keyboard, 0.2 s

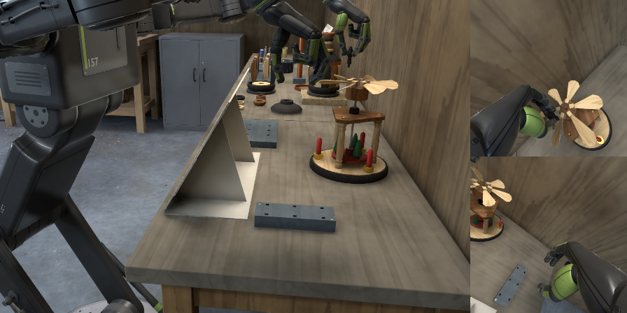R 119 144 794, 1 100 0, 99 0 -10, 45, tips 15 17 124, 24 77 126, 6 77 125, -10 40 66, -22 40 59. L 307 136 1134, 0 100 -1, -94 0 34, 11, tips 15 -33 125, 24 -59 126, 6 -59 125, -10 -41 63, -21 -40 57. Base. Camera 464, 0 36 93, 100 -1 0

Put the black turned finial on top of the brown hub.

L> d15 f10 s21 e3 x11
